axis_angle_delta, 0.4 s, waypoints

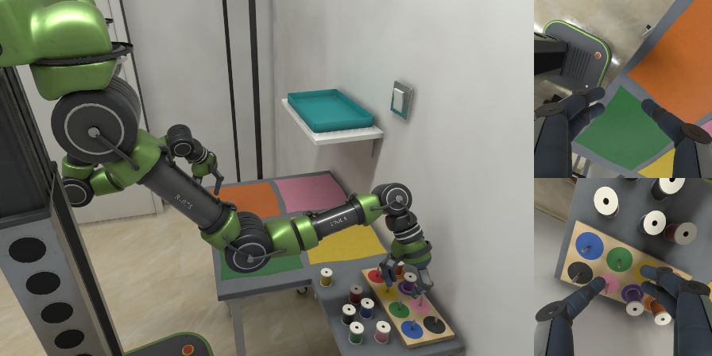R 655 -382 97, 0 1 -100, -32 95 1, 44, tips 0 -31 146, 12 29 146, -12 30 147. L 328 191 132, 0 0 -100, 94 34 0, 46, tips 0 32 146, 12 -31 147, -12 -31 147. Base. Camera 106 -830 777, 34 80 -50, 91 -41 -3

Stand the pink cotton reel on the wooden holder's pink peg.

right position: -7.8 -4.1 -1.2; rotation: -0.20 0.01 0.98 3.3; gripper: 4.4; thumb: 0.0 0.0 0.0; index: 0.0 0.0 0.0; middle: 0.0 0.0 0.0
left position: 0.0 0.0 0.0; rotation: 0.24 -0.97 0.06 0.1; gripper: 4.7; thumb: 0.0 0.0 0.0; index: 0.0 -0.1 0.0; middle: 0.0 -0.1 0.0
base: 0.0 0.0 0.0
